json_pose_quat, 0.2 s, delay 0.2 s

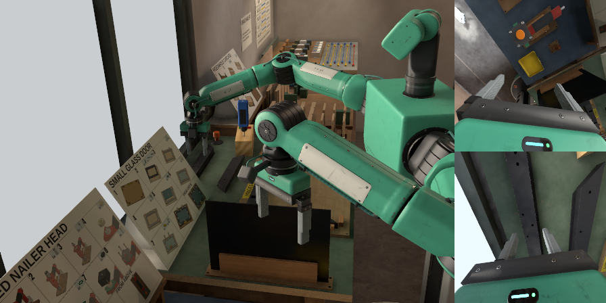R 699 -506 62, 1 0 -100, -97 24 -1, 54. L 460 422 309, -1 0 -100, 56 -83 0, 110. Base. Camera 540 1216 821, 2 -91 -41, -100 0 -6
{"right": {"position": [0.699, -0.506, 0.062], "rotation": [0.002, -0.618, 0.787, -0.002], "gripper": 0.054}, "left": {"position": [0.460, 0.422, 0.309], "rotation": [0.001, 0.957, 0.291, -0.003], "gripper": 0.110}, "base": [0.000, 0.000, 0.000]}

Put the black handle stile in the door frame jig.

{"right": {"position": [0.700, -0.508, 0.060], "rotation": [0.002, -0.618, 0.787, -0.001]}, "left": {"position": [0.462, 0.420, 0.308], "rotation": [0.000, 0.957, 0.291, -0.004]}, "base": [0.001, 0.000, 0.000]}
